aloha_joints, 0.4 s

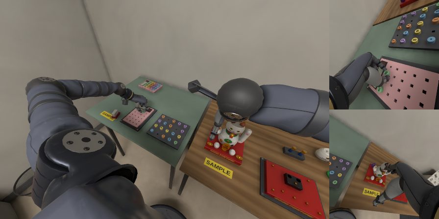R joints 107 5 -90 110 -109 95 -76, 433 85 270, 0 0 -100, 100 0 0, 96, tips 15 -12 123, 21 106 124, 4 106 125, -13 107 122, -28 104 102. L joints 54 90 -83 81 136 -37 -68, 440 555 35, 2 -2 -100, -87 49 -3, 6, tips 16 -32 124, 16 -60 126, 7 -45 63, -10 -43 56, -22 -42 51. Torso joints 685. Base. Camera 111 56 600, 53 49 -69, 67 -74 0
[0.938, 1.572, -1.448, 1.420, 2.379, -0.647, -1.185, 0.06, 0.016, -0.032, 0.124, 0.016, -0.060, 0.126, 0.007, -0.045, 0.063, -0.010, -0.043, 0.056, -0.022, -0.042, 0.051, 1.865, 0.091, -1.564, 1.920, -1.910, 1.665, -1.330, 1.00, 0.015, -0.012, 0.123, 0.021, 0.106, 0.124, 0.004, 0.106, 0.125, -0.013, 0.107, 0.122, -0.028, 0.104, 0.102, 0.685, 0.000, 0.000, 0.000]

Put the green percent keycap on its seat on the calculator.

[0.939, 1.570, -1.448, 1.418, 2.377, -0.647, -1.183, 0.13, 0.016, -0.026, 0.125, 0.016, -0.066, 0.126, 0.007, -0.045, 0.064, -0.010, -0.043, 0.057, -0.022, -0.042, 0.051, 1.864, 0.091, -1.564, 1.920, -1.910, 1.665, -1.330, 1.00, 0.015, -0.012, 0.123, 0.021, 0.106, 0.124, 0.004, 0.106, 0.125, -0.013, 0.107, 0.122, -0.028, 0.104, 0.102, 0.685, 0.000, 0.000, 0.000]
